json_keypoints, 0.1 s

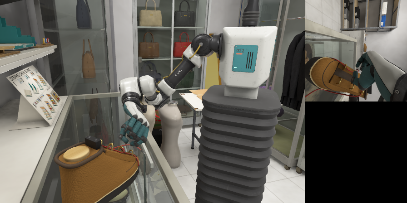R 526 -293 121, 72 -14 -68, 24 97 5, 5, tips 17 32 107, 18 61 108, 6 43 74, -10 40 66, -21 39 59. Base. Camera 998 20 446, -86 -41 -31, -43 90 0
{"arm": {"points": [439.9, -276.3, 203.6, 522.8, -305.0, 120.7, 528.7, -280.8, 122.0], "thumb": [17.5, 32.3, 106.6], "index": [18.2, 61.0, 107.7], "middle": [6.5, 43.5, 74.0], "ring": [-9.7, 40.1, 66.2], "little": [-21.3, 39.0, 59.4]}, "base": [0.0, 0.0, 0.000]}

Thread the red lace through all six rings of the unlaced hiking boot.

{"arm": {"points": [444.1, -276.8, 198.0, 527.1, -305.7, 115.3, 533.1, -281.1, 116.6], "thumb": [17.5, 32.8, 106.5], "index": [18.1, 60.8, 107.7], "middle": [6.5, 43.6, 74.2], "ring": [-9.8, 40.5, 66.1], "little": [-20.8, 39.1, 59.2]}, "base": [0.1, 0.3, 0.000]}
